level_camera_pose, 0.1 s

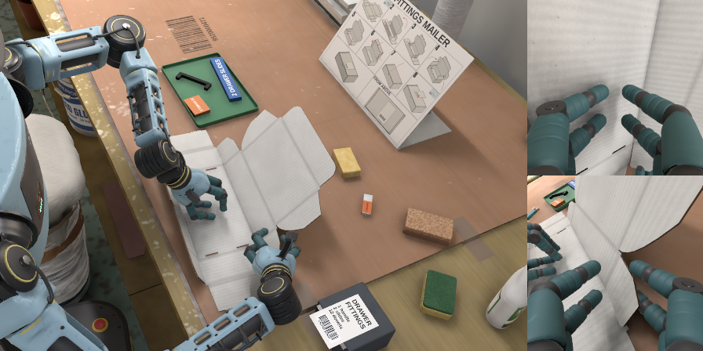R 99 1010 698, -2 47 88, 95 30 -14, 29, tips 18 -22 131, 19 22 131, -19 23 131, -19 -23 131. L -30 1036 814, 54 83 13, 76 -55 34, 13, tips 19 15 131, 19 -14 131, -19 -18 132, -19 15 131. Base. Camera 1061, 6 75 66, 100 -8 0
R525752424498547588595530486029t500500500i500500500m500500500r500500500 L492759454554583513576445534013t500500500i500500500m500500500r500500500 B500500500

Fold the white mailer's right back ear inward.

R516746426497543590594531489028m500499500 L492762453554584512577446534047i500465503m500471503
